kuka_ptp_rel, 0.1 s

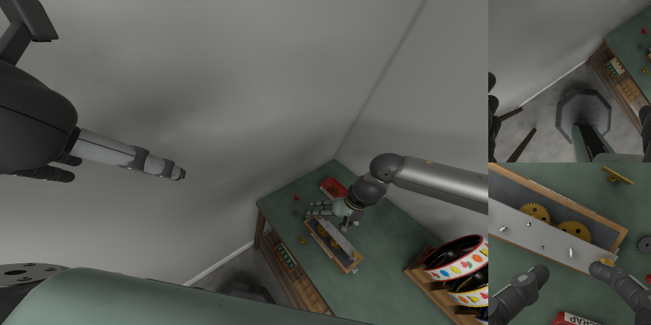R joints 87 58 -105 116 -74 -9 77, 436 -293 132, 0 0 -100, 36 93 0, 36, tips 0 -28 145, 23 100 131, 0 26 146, -23 99 132. L joints 23 132 65 144 -66 67 -82, 243 195 593, 42 0 -91, 0 -100 0, 126, tips 0 76 145, 23 -74 147, 0 -74 147, -23 -74 147. Torso joints 846. Base. Camera 131 12 751, 66 10 -74, 15 -99 0

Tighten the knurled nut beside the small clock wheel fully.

R: PTP_REL {A1 0.11, A2 3.28, A3 -0.41, A4 2.42, A5 0.03, A6 -0.65, A7 -12.24}
R: GRIP(36.9)
L: PTP_REL {A1 -0.03, A2 -0.01, A3 -0.05, A4 0.00, A5 -0.03, A6 -0.05, A7 -0.05}
